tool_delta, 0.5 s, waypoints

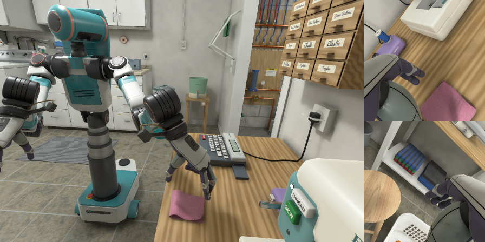R -457 313 431, 0 100 0, -6 0 -100, 93, tips 15 -10 122, 21 103 119, 4 105 123, -13 105 119, -28 101 98. L 28 323 387, -10 99 5, -91 -11 39, 93, tips 15 9 122, 24 -103 119, 5 -100 124, -9 -31 78, -18 -32 70. Camera 402, 1 35 94, 100 -4 0

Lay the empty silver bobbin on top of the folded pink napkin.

R499501500 L456519501502500514484t500489499i500510502m501510499r500499500l501500500
